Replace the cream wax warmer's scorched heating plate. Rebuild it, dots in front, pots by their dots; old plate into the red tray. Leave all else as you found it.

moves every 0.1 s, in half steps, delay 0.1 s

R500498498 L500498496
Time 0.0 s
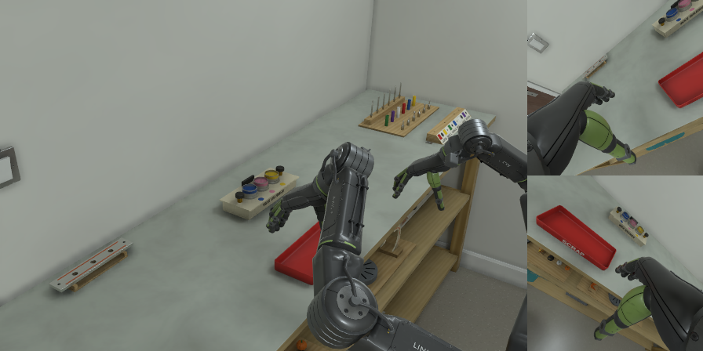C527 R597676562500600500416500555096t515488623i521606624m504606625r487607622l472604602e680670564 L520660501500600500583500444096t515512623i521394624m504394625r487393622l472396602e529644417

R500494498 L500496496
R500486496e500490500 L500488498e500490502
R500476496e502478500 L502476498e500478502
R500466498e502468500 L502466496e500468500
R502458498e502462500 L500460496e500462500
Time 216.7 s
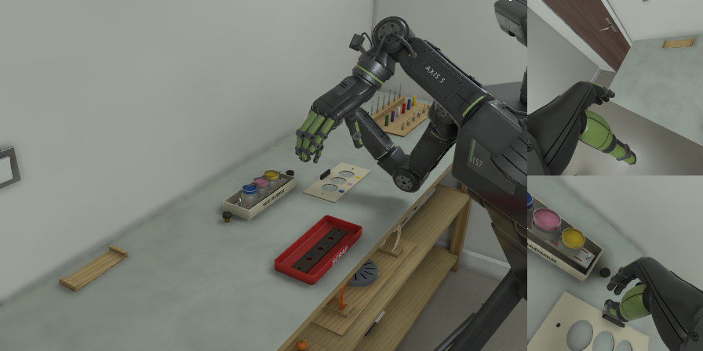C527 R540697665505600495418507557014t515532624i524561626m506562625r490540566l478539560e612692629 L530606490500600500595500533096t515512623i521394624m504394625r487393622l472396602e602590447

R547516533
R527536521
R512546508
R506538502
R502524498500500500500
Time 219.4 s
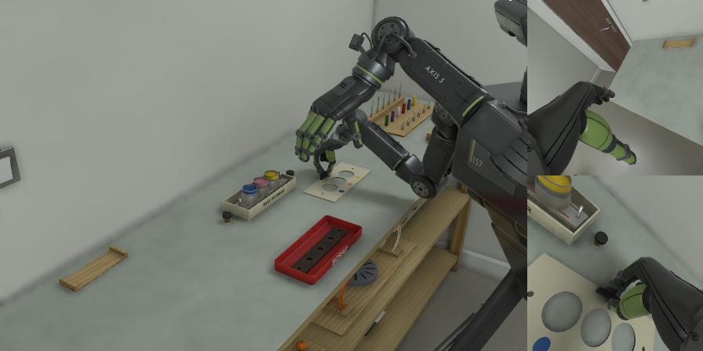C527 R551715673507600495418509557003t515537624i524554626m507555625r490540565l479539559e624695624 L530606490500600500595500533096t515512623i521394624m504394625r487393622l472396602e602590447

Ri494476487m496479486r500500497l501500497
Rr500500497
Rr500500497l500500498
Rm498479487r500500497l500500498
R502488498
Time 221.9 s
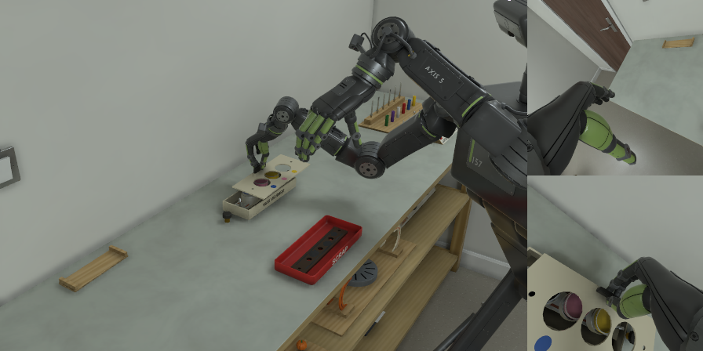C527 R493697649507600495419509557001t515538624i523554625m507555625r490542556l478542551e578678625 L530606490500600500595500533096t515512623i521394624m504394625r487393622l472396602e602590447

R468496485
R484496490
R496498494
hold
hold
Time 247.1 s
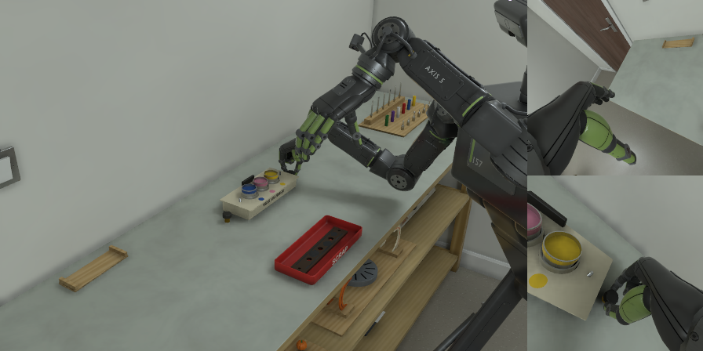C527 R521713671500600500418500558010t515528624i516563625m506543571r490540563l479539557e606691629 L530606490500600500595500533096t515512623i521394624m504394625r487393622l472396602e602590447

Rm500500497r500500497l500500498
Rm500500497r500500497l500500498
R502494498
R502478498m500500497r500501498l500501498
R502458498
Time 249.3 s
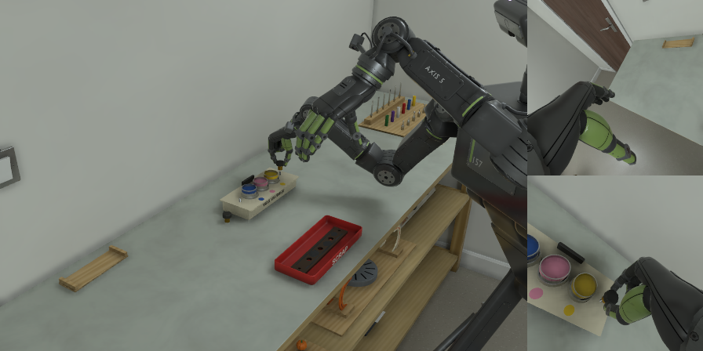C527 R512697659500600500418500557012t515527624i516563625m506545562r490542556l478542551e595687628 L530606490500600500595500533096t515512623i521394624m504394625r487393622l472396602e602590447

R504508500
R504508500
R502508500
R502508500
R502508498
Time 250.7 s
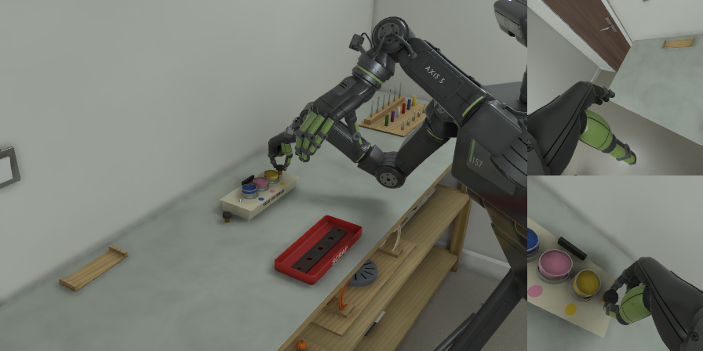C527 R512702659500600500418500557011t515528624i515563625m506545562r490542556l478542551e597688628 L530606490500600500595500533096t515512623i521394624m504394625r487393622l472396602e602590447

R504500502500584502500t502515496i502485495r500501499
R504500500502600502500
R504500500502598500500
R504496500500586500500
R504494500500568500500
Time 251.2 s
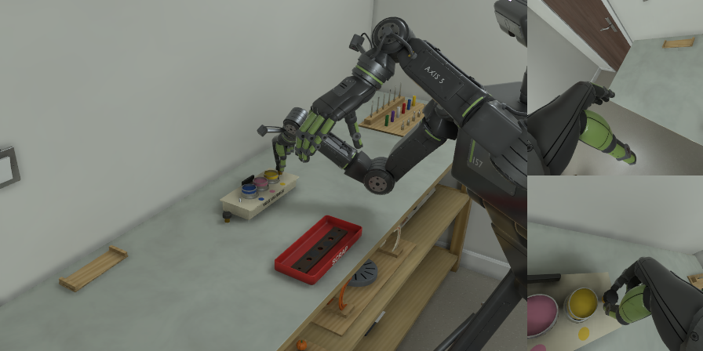C527 R512702659500600500479500598011t516527624i515563625m506545562r490543556l478542551e585687616 L530606490500600500595500533096t515512623i521394624m504394625r487393622l472396602e602590447

R504494500502540500500
hold
L506496498
R504494500
Rt500512497i502489497
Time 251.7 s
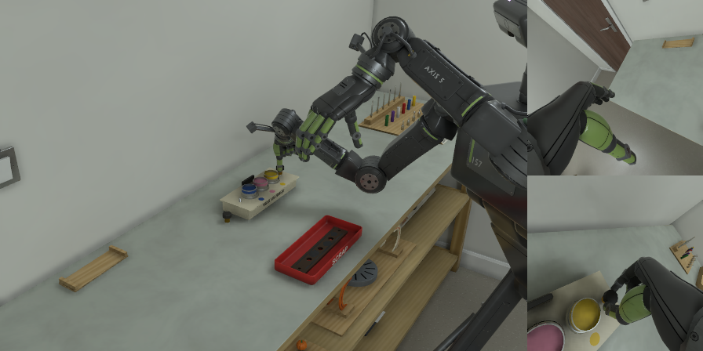C527 R512701659500600500504500600012t516527624i515562625m506545562r490543556l478542551e578684612 L530606490500600500595500533096t515512623i521394624m504394625r487393622l472396602e602590447

R502494500500496500500t500504499i501496499
R502494500500488500500t500499500i500501500
R502496500500452500500t500497500i500503500e533516525
R502496498500414500500t500497500i500503500
R502496496500398498500
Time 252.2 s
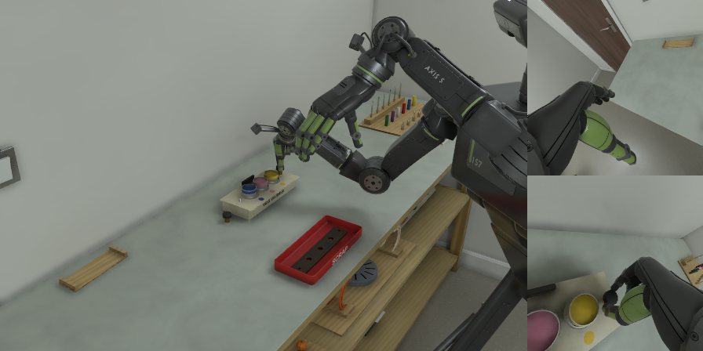C527 R512701659500600500480500598015t516525624i516565625m506545562r490543556l478542551e582685615 L530606490500600500595500533096t515512623i521394624m504394625r487393622l472396602e602590447

R502496496500394500500t499500500i499503500m500499502r500499501l500499501
R502496496500394500500t499501500m500499505r500499502
R502496496500394500500m500499506r500500505l500499504
R502496496500392500500i500501500r500499504l501497505
R502496498498392500500t499505500i500496500m500500508r500498508l501498508
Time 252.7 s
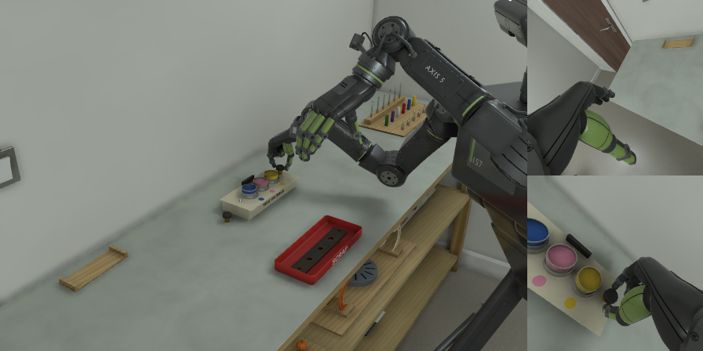C527 R512701659501600501407501537017t515524624i515569626m506544567r490542559l478541553e598688629 L530606491500600500595500533096t515512623i521394624m504394625r487393622l472396602e602590447

R502496498498394500500t500505499i501494499m500500506l501499505
R502496498498402502500t500504500i500496500
R502496498498438502500t500503499i500495499
R502494498t500508498i501491497m500500498r500501498l500501498
Rt500512497i502487496m500500497r500500497l501500497
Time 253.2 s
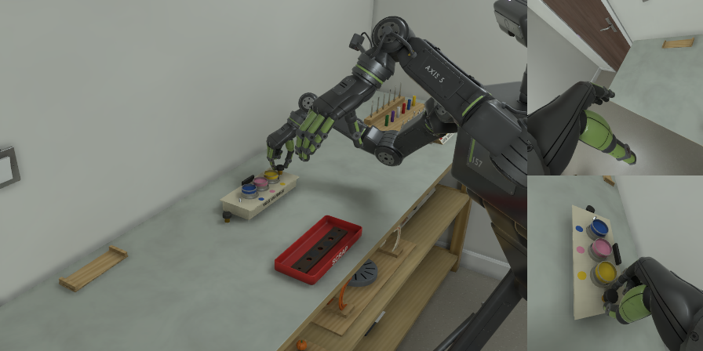C527 R512701659500600500407500462012t516528624i515565626m506544574r490540566l479539559e598677644 L530606491500600500595500533096t515512623i521394624m504394625r487393622l472396602e602590447

Rt500512497m500500497l501500497
Rt500512497m500500497r500500497l501501498
Rm500500497r500500497l501500498
Rm500500497l500500498
R502494496m500500497r500500497l500500498
hold
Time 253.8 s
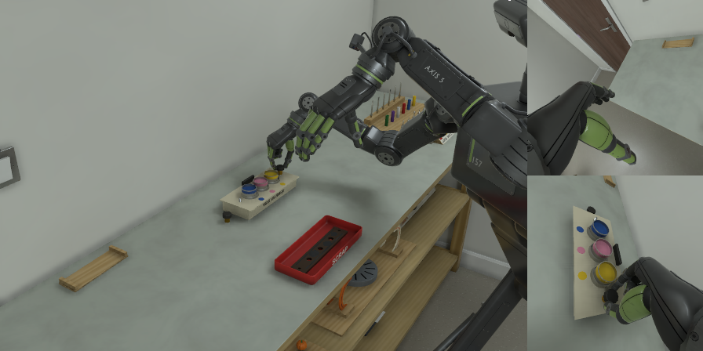C527 R512701659500600500407500462010t515529624i515564625m507544568r490540561l479539555e598677644 L530606491500600500595500533096t515512623i521394624m504394625r487393622l472396602e602590447

Rm500500497r500501497l500501498
hold
Rm500500497l500501498
R502494498500522500500
R502496498500564500500m500501498r500501499l500501499
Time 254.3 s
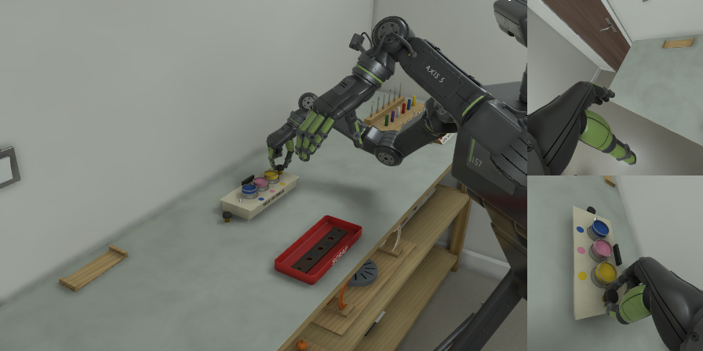C527 R512701659500600500407500462011t515528624i515564625m507544565r490541557l478541552e598677644 L530606491500600500595500533096t515512623i521394624m504394625r487393622l472396602e602590447

R502496498502596502500e513546450
R502496498502606502500
R502496500500606502500t504512497r499502499
R502496502500606502500
R502496502502608502500
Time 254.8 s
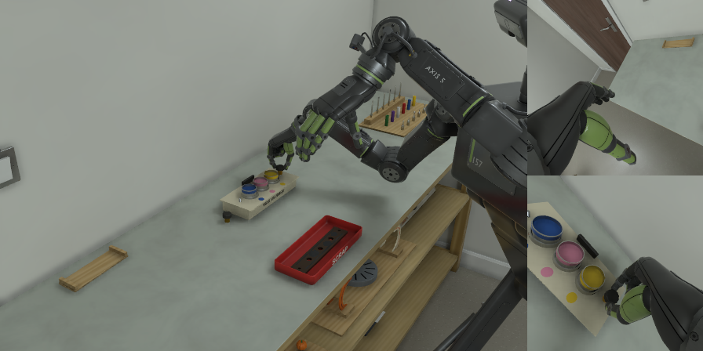C527 R512702659500600499409500541011t513529624i515564625m507545563r490542556l478542551e599687632 L530606490500600500595500533096t515512623i521394624m504394625r487393622l472396602e602590447

R502496500502608500500
R502498500502608500500t501506499i501495499
R502498500502608500500t499500500i500499500
R502496500502560500500t500498500i500502500
R504498500502474498500t501498500i500503500
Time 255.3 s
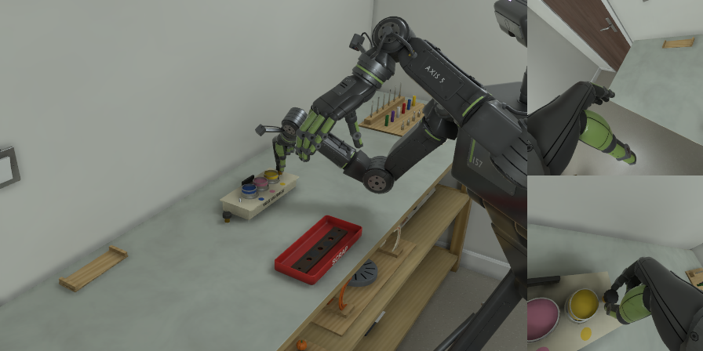C527 R512701659500600499486500599012t514528624i515565625m507545563r490543556l478542551e582686616 L530606490500600500595500533096t515512623i521394624m504394625r487393622l472396602e602590447

R506498500502416498500t501498500
R506496498500396500500i500501500
R504496496500392500500
R502496498500392500500m500499504r500498504l501498502
R502498498500394500500i500501500m500499505l501498503
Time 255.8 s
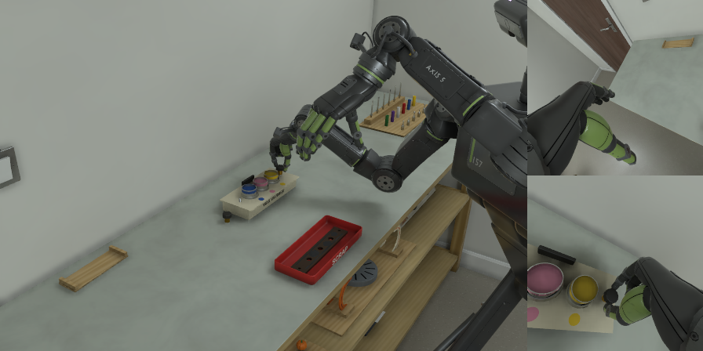C527 R512702659500600500429500571016t514526624i515567625m507545563r490543556l478542551e594689624 L530605491500600500595500533096t515512623i521394624m504394625r487393622l472396602e602590447

R502498496500394500500m500499505r500499504
R502496498500394500500t501502500i500498500m499500508r500499507l500499507
R504496500498394498500t501507499i501493499m499500505r500499505l500500505
R504496500498442500500t501502500i500499500m500500505r500499505l500500504
R502496500498526502500t500506499i500495499m500500501r500500501
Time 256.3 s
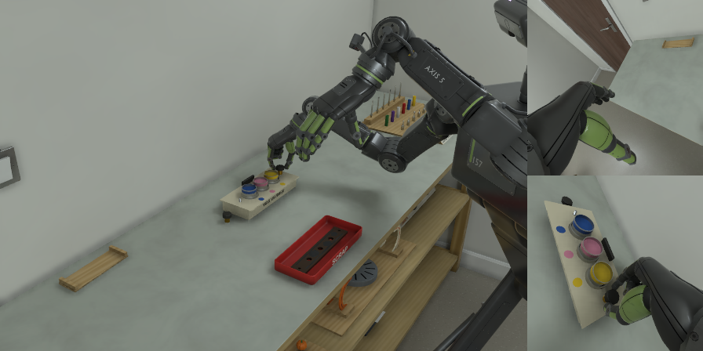C527 R512702659501600501402501479012t515527624i515566625m506544572r490540564l478539558e600680642 L530606491500600500595500533096t515512623i521394624m504394625r487393622l472396602e602590447

R502498498500584502500t500510498i501491498m500500497r500501497l501500497
R502498498500604502500t501512497i502488497m500500497r500500497l501501497e498542442
R500498498500606502500t502512497i501488497m500500497r500500497
R500498500500606502500i501487496m500500497r500500497l501501498
R500498500502608500500t503511497m500500497l500500498
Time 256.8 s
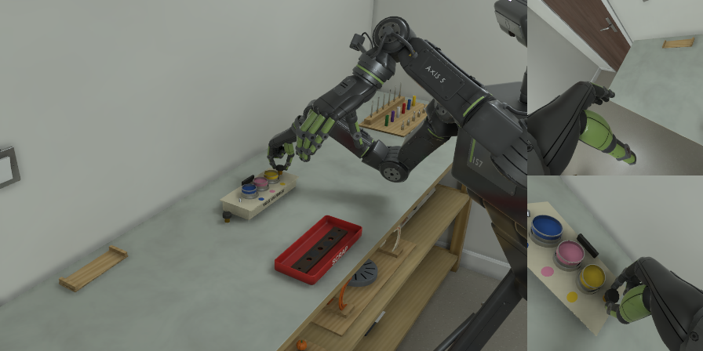C527 R512702659500600500409500541010t514530624i516565625m506544570r490540562l479540556e600687632 L530606490500600500595500533096t515512623i521394624m504394625r487393622l472396602e602590447

R502498500502608500500m500500497r500500497l500500498
R502500500500608500500t501506499i501494499m500500499r500500499l500500499
R502500502500608500500t499500500i500501500m500500502r500500502l500500501
R502498500502558500500t499498500i500503500m500500502r500500502
R502498498502472498500t500498500m500500502
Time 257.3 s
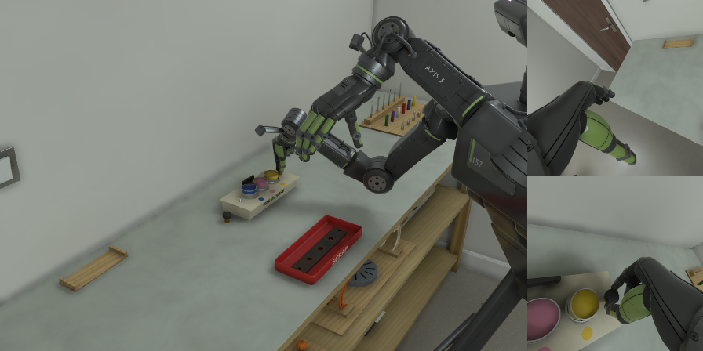C527 R512702659499600499487500599011t514528624i515565625m506544567r490540560l478540554e583686616 L530606490500600500595500533096t515512623i521394624m504394625r487393622l472396602e602590447

R504498500500414498500
R506496500500396498500e570516556
R504494498500392500500
R502494496500392500500
R502496496500392500500t501499500m500500502r500500502l500500502
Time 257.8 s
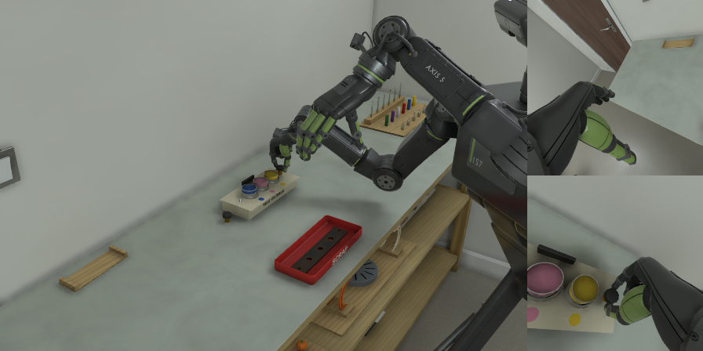C527 R512702659501600500429500571014t514527624i515568625m506544569r490540561l478540555e595688625 L530605491500600500595500533096t515512623i521394624m504394625r487393622l472396602e602590447

R502496498500392500500
R502494500500394500500t501503500m500500505r500500504l501499504
R504494500498394500500t501507499i500495499m500500502r500500502l501499502
R504494498498440502500t501502500i500497500m500500503r500500502l501499502
R500494498498524504500t500502500i500498500m500500501
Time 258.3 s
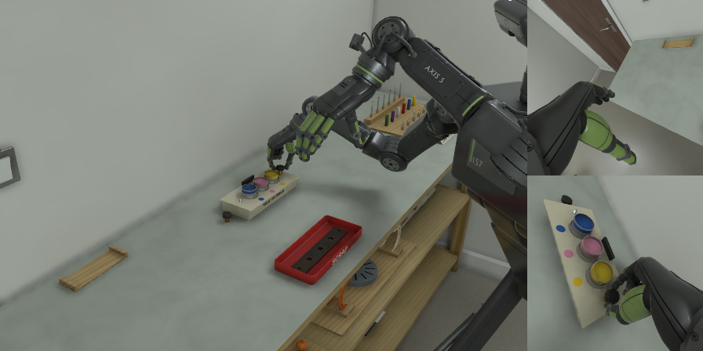C527 R513702659501600501402501479012t515528624i515568625m506543573r490540565l479539559e601679643 L530606491500600500595500533096t515512623i521394624m504394625r487393622l472396602e602590447

R500496498500584502500t500506499i501494499m500500499r500500499l500500499e507540454
R502496498500604502500t501512497i501490497m500500497r500500497l500500497
R500496498500608502500i501490497l501500497
R500498500500608502500t502512497i501488497m500500497r500500497
R500498502500606502500m500500497r500500497l501501498
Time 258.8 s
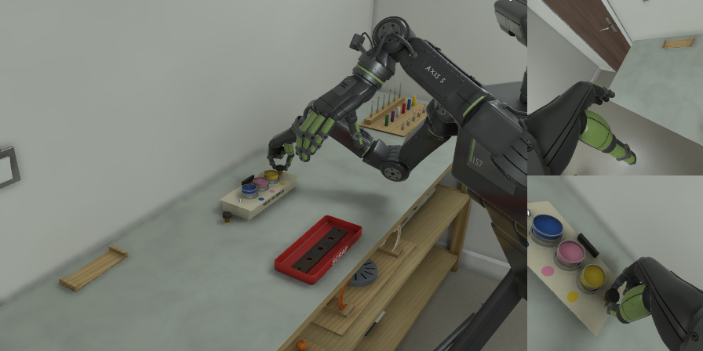C527 R512702659500600500409500542010t514530624i515566625m507543571r490540563l479539557e600687633 L530606490500600500595500533096t515512623i521394624m504394625r487393622l472396602e602590447

R500498502502606500500m500500497l500500498
R502498500502608500500t501506499i501495499m500500499r500500499l500500499
R502498500500608500500t500501500i500501500m500500502r500500502l500499501
R502498500500558500500t500498500i500503500r500500502
R504498500502472498500
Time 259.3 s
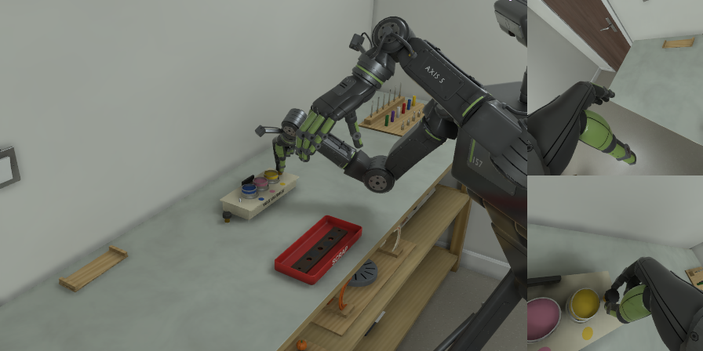C527 R512702659500600500487500599011t514529624i516566625m507543569r490540561l479539555e583686616 L530606490500600500595500533096t515512623i521394624m504394625r487393622l472396602e602590447

R506496500502414498500
R506494500500394500500i500499500e572516558
R504494498500392500500i500498500
R502494496500392500500
R500496496500392500500
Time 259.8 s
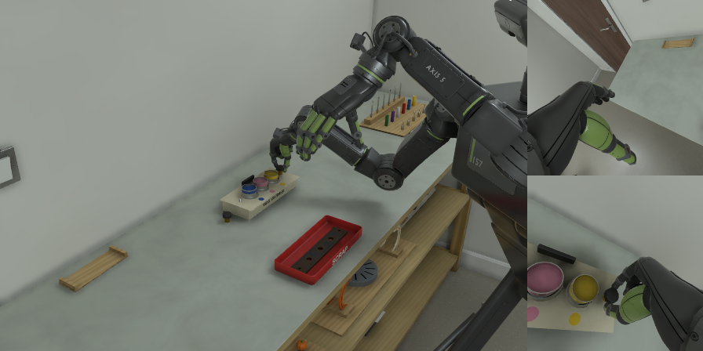C527 R512702659501600500430500571013t514527624i515568625m507543570r491540562l479539556e595688626 L531605491500600500595500533096t515512623i521394624m504394625r487393622l472396602e602590447

R500494498500392500500
R502494498498392500500t501503500i500498500m499500504r500500503l500500503
R504492498498392502500t501508498i501493498m500500502r500501502l500501502
R504492500498440504500t501513497i501489497m500501498r499501499l500501499
R502494500500524504500i501489497m500500497r500500497
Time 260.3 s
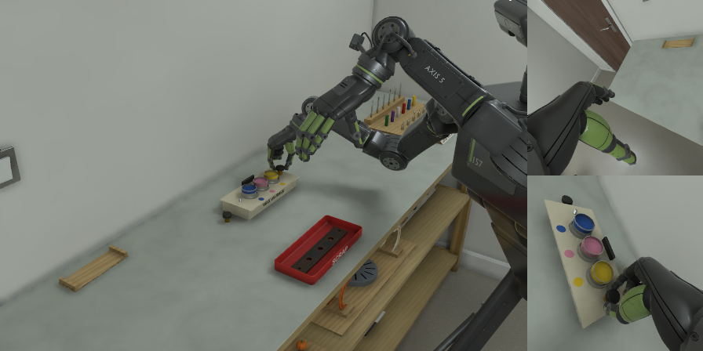C527 R513702659501600500402501479011t516529624i515566625m506543573r491540564l479539558e601679643 L530606490500600500595500533096t515512623i521394624m504394625r487393622l472396602e602590447

R500494498500584502500i501489497m500500497r500500497e509540456
R500494498500604502500t500512497m500500497r500500497l501501498
R500496500500606502500m500500497l501501498
R500496502502606502500m500500497r500500497l501501498
R502496502502606502500t502511497m500500497l500500498
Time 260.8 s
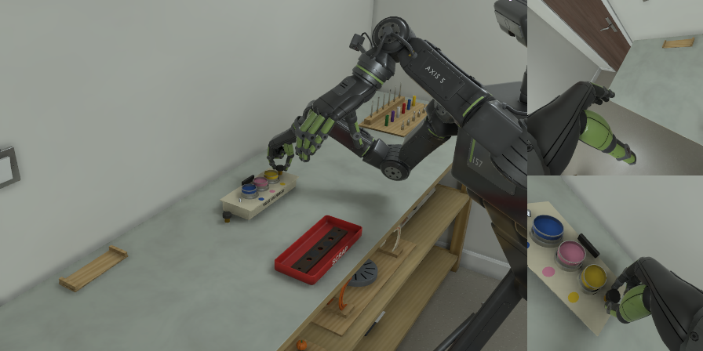C527 R512702658500600499409500542009t514530624i515565625m507544568r490540560l479540555e601686633 L530606490500600500595500533096t515512623i521394624m504394625r487393622l472396602e602590447

R502496504502606502500m500500497r500501497l500500498
R502498504500608500500t501506499i501495499m500500499r500500499l500500499
R504498502500608500500t499500500i500501500m500500502r500500501l500500501
R504496502502582500500t499498500i500502500
R504496502504538498500i500502500
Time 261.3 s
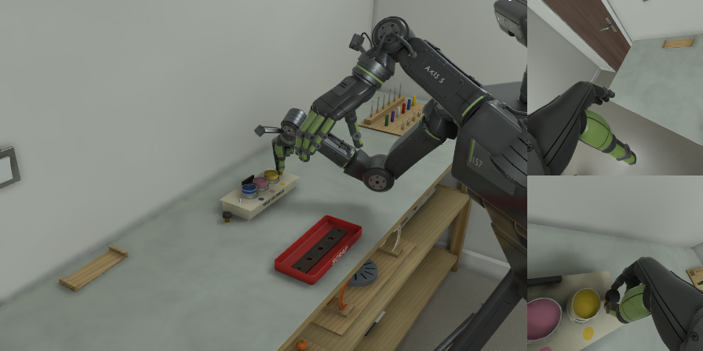C527 R511702659500600499487501599010t515529624i516566625m507544565r490540558l479541552e583685617 L530606490500600500595500533096t515512623i521394624m504394625r487393622l472396602e602590447

hold
R504498500500500500500i500499500
hold
R502498498500476500500
R502496498500434500500
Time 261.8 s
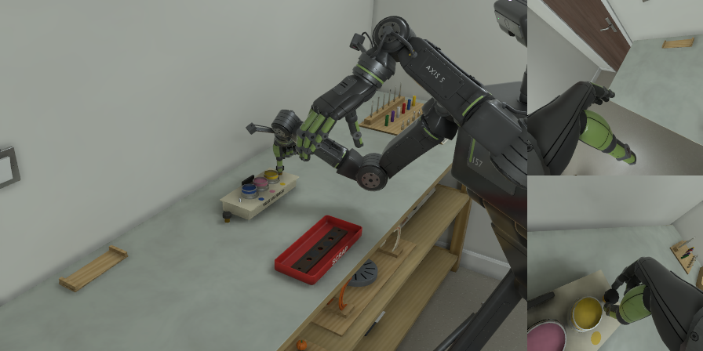C527 R512702659500600500504500600013t515527624i515567625m507544567r490540559l478541554e579683615 L530606491500600500595500533096t515512623i521394624m504394625r487393622l472396602e602590447

R504496498500404500500i500499500
R504496498500394500500e574516558
R504494498500392500500
R504494498500392500500
R502496498500394500500
